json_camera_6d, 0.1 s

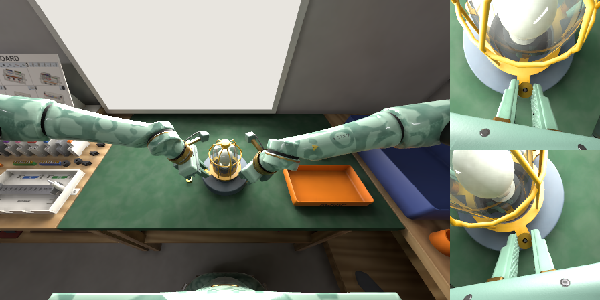R 70 82 532, -31 35 89, 71 -53 46, 19. L -73 78 536, 42 51 75, 25 73 -63, 19. Base. Head 0 49. Camera 526, 0 -66 -75
{"right": {"position": [0.070, 0.082, 0.532], "rotation": [-0.630, -0.772, 0.085, 0.713, -0.532, 0.456], "gripper": 0.019}, "left": {"position": [-0.073, 0.078, 0.536], "rotation": [0.875, -0.450, -0.180, 0.247, 0.734, -0.633], "gripper": 0.019}, "base": [0.000, 0.000, 0.000], "head": [-0.001, 0.851]}

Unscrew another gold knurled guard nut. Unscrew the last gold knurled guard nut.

{"right": {"position": [0.072, 0.081, 0.533], "rotation": [-0.819, -0.569, -0.076, 0.427, -0.691, 0.583], "gripper": 0.000}, "left": {"position": [-0.072, 0.079, 0.535], "rotation": [0.744, -0.668, 0.011, 0.567, 0.624, -0.537], "gripper": 0.000}, "base": [0.000, 0.000, 0.000], "head": [-0.001, 0.851]}
